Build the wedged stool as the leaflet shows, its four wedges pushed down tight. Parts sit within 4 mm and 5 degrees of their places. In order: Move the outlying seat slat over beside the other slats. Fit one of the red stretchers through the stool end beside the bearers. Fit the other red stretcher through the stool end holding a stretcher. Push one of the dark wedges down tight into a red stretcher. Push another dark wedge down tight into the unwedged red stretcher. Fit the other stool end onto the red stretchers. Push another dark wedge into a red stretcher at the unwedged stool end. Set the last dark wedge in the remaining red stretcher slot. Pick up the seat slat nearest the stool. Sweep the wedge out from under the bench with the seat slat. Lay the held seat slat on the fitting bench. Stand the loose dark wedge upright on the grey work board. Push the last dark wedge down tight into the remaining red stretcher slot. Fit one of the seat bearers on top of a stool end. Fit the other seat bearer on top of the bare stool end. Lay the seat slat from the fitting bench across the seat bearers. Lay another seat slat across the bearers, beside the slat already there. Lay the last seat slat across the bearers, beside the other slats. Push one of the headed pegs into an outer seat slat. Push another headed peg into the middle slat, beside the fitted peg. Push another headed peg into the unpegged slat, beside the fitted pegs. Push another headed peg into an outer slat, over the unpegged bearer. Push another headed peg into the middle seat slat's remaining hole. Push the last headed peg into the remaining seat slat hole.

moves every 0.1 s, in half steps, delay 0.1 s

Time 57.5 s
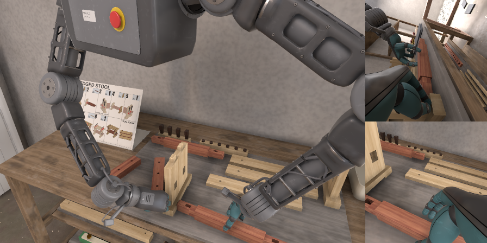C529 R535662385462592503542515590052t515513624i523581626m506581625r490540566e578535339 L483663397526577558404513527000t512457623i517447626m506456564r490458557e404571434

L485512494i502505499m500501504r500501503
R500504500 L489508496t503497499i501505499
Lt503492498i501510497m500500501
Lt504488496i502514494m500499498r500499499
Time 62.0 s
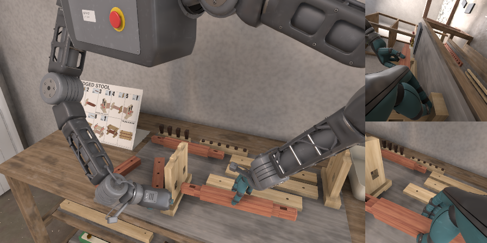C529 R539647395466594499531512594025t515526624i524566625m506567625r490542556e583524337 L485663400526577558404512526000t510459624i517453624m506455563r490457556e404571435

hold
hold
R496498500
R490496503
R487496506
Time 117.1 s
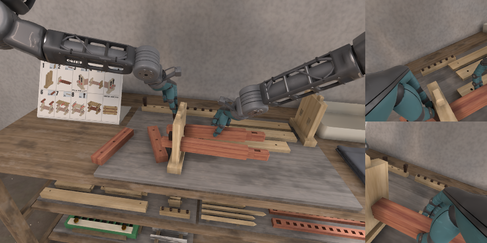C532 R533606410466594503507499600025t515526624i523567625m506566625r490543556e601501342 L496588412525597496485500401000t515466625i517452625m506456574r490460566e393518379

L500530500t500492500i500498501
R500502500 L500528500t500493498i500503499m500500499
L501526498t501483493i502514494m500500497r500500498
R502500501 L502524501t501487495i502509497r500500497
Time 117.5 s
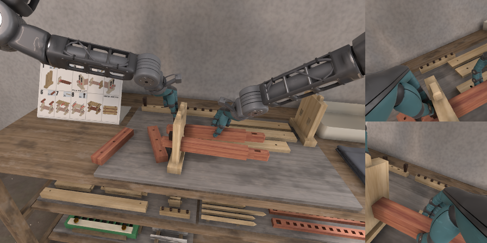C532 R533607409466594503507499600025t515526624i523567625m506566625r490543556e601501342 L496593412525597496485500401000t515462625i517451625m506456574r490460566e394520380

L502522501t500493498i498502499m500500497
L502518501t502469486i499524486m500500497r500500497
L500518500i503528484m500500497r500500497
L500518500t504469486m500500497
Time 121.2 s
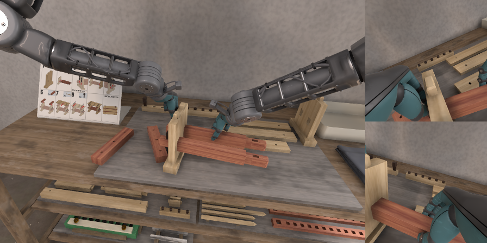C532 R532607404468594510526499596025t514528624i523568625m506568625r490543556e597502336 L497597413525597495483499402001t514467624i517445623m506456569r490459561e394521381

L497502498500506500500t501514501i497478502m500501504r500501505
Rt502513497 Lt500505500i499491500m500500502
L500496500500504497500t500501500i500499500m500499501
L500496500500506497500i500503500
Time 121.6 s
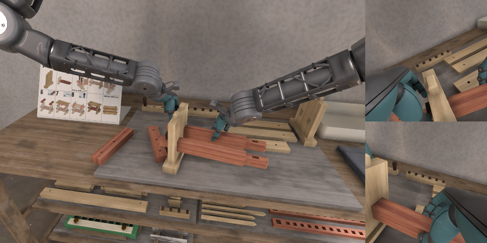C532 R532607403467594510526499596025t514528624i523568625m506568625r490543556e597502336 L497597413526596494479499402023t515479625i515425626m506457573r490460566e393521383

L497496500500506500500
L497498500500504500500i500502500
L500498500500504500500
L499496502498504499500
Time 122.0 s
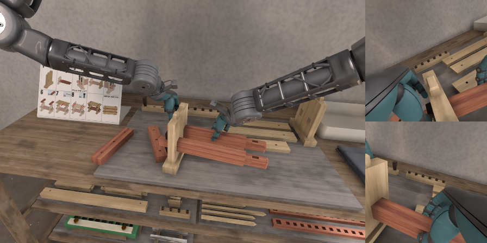C532 R531607403467594509526499596025t514528624i523568625m506568625r490543556e597502336 L496597413526596493476499403022t515479625i515427626m506456574r490460566e391521384

L500496500498504499500
L498498499500504500500
L498502499
L498510499
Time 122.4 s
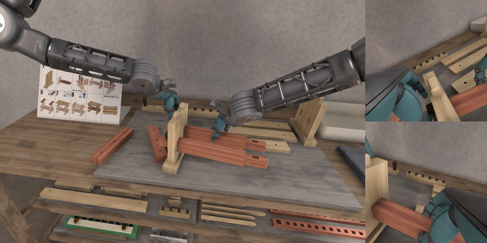C532 R531607403467594509526499596025t514527624i523568625m506568625r490543556e597502336 L496596413526596492473499404022t515479625i515427626m506456574r490460566e390521385

L500518500
Rt503514496 L500520500
L499522502
L498522499
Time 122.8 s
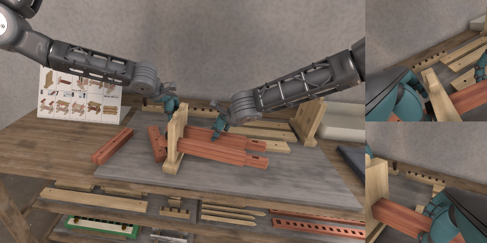C532 R531607403467594509526499596025t515528624i523568625m506568625r490543556e597502336 L496600413526596492473499404022t515479625i515427626m506456574r490460566e392522385

L498520499
L498514499
hold
hold
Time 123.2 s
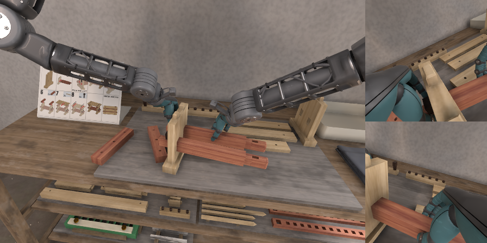C532 R531607403468594509526499596025t515528624i523568625m506568625r490543556e597502336 L496603413526596492473499404022t515479625i515427626m506456574r490460566e392523386

Lt500495500i500506500
hold
Lt500495500i500506500
L498500499t500495500i500507500
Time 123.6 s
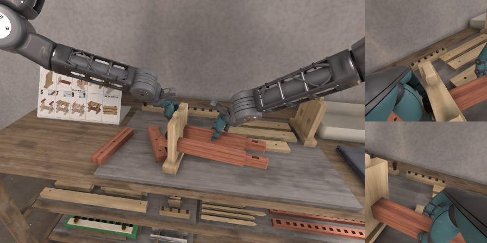C532 R531607403468594509526499596025t515528624i523568625m506568625r490543556e597502336 L496603413526596492473499404015t515474625i515433626m506456574r490460566e392523386

Lt500495500i501506500
Lt500495500i501507500
Lt500500499
Lt501489497i502513496m500500499r500500499
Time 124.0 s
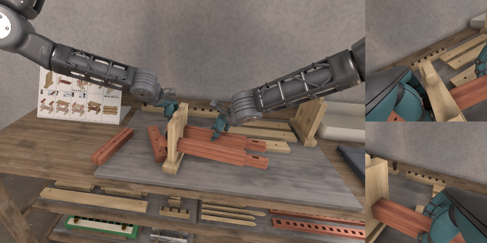C532 R531607403468594509526499596025t515528624i523568625m506568625r490543556e597502336 L496603413526596492473499404010t515472625i516438626m506456574r490460566e392523386

Lt502477492i504523490m500500497r500500497
Lt503468487i505530485
Lm500500497r500500497
Lt503469487m500500497r500500497
Li504530486m500500497
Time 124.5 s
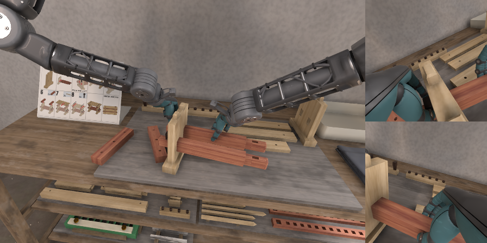C532 R532607403468594509526499596025t515527624i523568625m506568625r490543556e597502336 L496603413526596492473499404007t516470624i517440626m506456571r490460562e392523386

Lm500500497r500500497
hold
R495500496t502510498i499493498m500494498 Li505530485m500500497r500499497
Rt501503499i500498499m500498499
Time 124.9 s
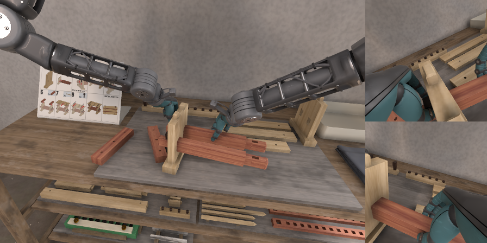C532 R532607403468594509526499596025t515527624i523568625m506568625r490543556e597502336 L496603413526596492473499404007t515470624i517439626m506456568r490460559e392523386

Rt500499500i500501500m500501500
Rt500497500i500503500m500503500 Lt504470488m500500497r500499499
Rt500495500i500505500m500505500
Rt500490500i500509500m500509500r500498504
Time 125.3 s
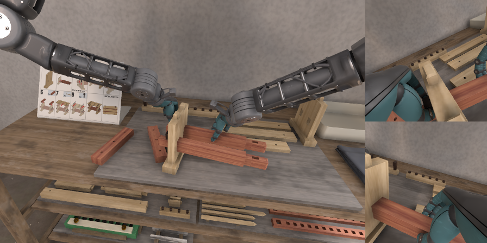C532 R531607403467594509526500597030t515526624i523571625m506571626r490543556e597502336 L497603413526596492473499404007t515470624i515439625m506456564r490458557e392523386

Rt500492500i500509500m500508500r500497506 Lm500499499r500499499
Ri500503500m500504500r500497507
Rm500499500r500499506
Rm500498500
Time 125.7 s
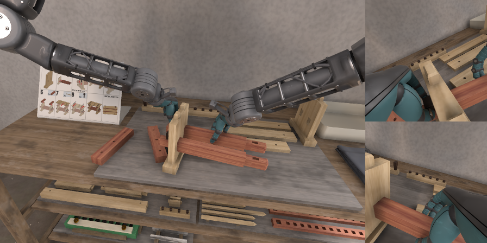C532 R531607403467594509526500597046t514517624i524579625m506578626r490539562e597502336 L497603413526596492473499404007t515470624i515439625m507455563r490457556e393523386

R499498502r500501503
R499484502
R500466500
R500452500
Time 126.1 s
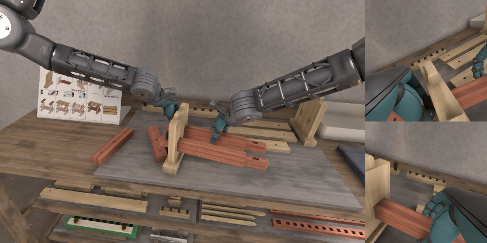C532 R531605403467594509526500597045t515517624i524577625m506577625r490540566e598500336 L497603413526596492473499404007t515470624i515439625m507455563r490457556e393523386

R498448499
R497454500
R498466499
R499480502
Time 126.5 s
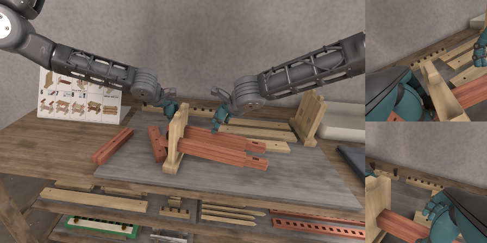C532 R531595403467594509526500597045t515517624i524577625m506577625r490540566e602494335 L497603413526596492473499404007t515470624i515439625m507455563r490457556e393523386

hold
hold
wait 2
L493502503500498500500 B500499499
L490502503 B500498497
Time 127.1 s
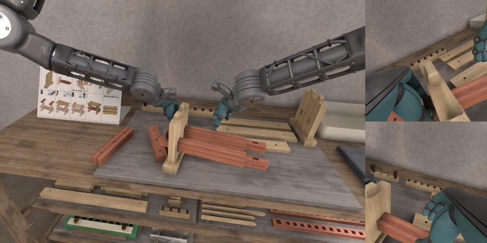C532 R531593403467594509526500597045t515517624i524577625m506577625r490540566e602494335 L497603413526596492473499404007t515470624i515439625m507455563r490457556e392523386

L485500504500498500500 B501496495
L480500503500496500500 B502494493
L478500504 B503492492
L475500504500496500500e483494507 B503490490
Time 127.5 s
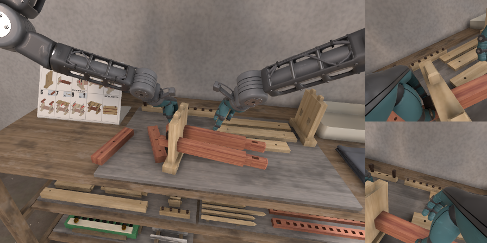C532 R533593402467594510528500596045t515517624i524577625m506577625r490540566e604494333 L496603413527596492474499404007t516470624i515439625m507455563r490457556e393521387

L471502506500494500500 B503489488
L466502505500494500500 B504488486
L464502506499494502500 B504487485
L461502506499494502500 B505486484
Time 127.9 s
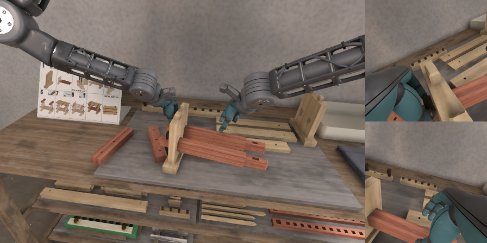C532 R539593399468594511531500595045t515517624i524577625m506577625r490540566e607494327 L496603413527596492473499404007t516470624i515440625m507455563r490457556e393519391

L461502506500492500500 B506485483
L460502508502492501500 B505485482
L459502505502492501500 B505484482
L458502504500492500500 B506485482
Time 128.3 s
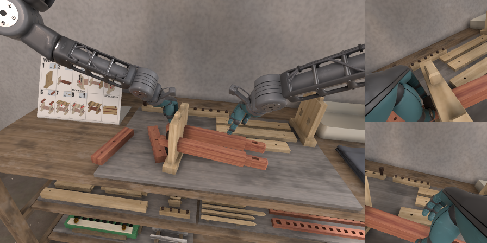C532 R547593395468594513536500593045t515517624i524577625m506577625r490540566e610494320 L496603413526596492474499404008t516470624i516440625m507455563r490457556e395516394

L456502503500492500500 B507485482
L458502504500492500500 B507485482
L458502504500494500500 B507485483
L460502503500494500500 B506486483
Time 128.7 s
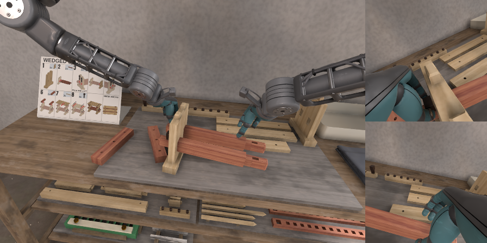C532 R553593392469594514541500591045t515517624i524577625m506577625r490540566e613494313 L496603413526596492474499404008t516470624i516440625m507455563r490457556e398511400

L463502503500494500500e481486509 B506487484
L466502503500494500500e484488508 B506488485
L469502502502494501500e485488507 B506489487
L472502502502494501500e489488505 B505490489
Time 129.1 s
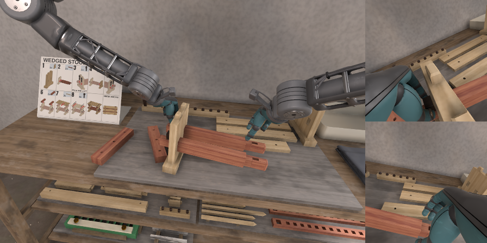C532 R559593389470594516545500589045t515517624i524577625m506577625r490540566e616494308 L496603413527596492473499404008t516470624i516440625m507455563r490457556e401508405

L476502502500496500500 B504491490
L480502500500496500500 B504493492
L483504500 B503495493
L489504502 B502497496
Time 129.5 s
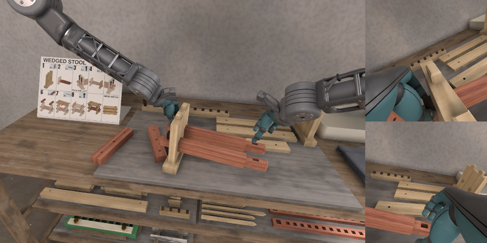C532 R563593387470594516547500588045t515517624i524577625m506577625r490540566e617494304 L497603413527596492474499404008t516470624i516440625m507455563r490457556e403506408

L493504500 B501498498
R499500502
hold
hold
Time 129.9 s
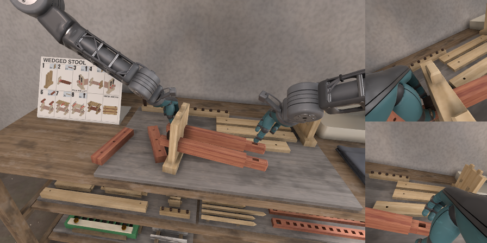C532 R564593386470594516548500588045t515517624i524577625m506577625r490540566e618494304 L497603413527596492473499404008t516470624i516440625m507455563r490457556e403506408

hold
hold
L497502500
L494504501
L493506503
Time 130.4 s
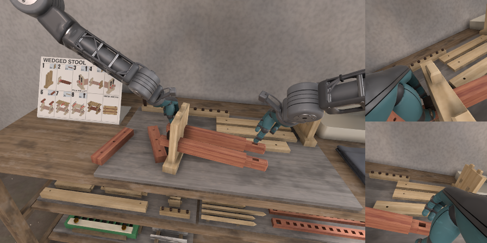C532 R564593386470594516548500588045t515517624i524577625m506577625r490540566e618494304 L496603413526596492473499404008t516470624i516440625m507455563r490457556e403506408

L492506501
L492506501
L493506503
hold
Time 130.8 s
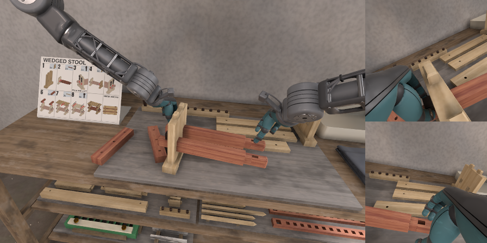C532 R564593386470594517548500588045t515517624i524577625m506577625r490540566e618494304 L495603413527596492473499404008t516470624i516440625m507455563r490457556e403505409

hold
hold
R509488509501492498500m500501500
R521476518504484495500
